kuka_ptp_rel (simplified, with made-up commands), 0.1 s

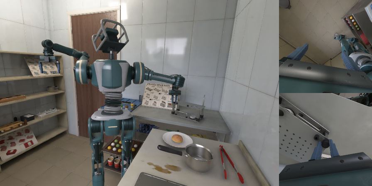R joints 106 123 -112 101 80 -84 164, 180 -618 143, 0 -1 -100, 6 100 -1, 24. L joints 110 0 58 122 55 104 47, 154 472 425, 0 0 -100, 0 -100 0, 110. Torso joints 480. Base. Camera -1057 14 519, 95 -21 -22, -21 -98 3

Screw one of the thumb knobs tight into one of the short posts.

R: PTP_REL {A1 -0.19, A2 0.03, A3 0.10, A4 0.05, A5 0.09, A6 0.15, A7 -11.33}
R: GRIP(39.1)
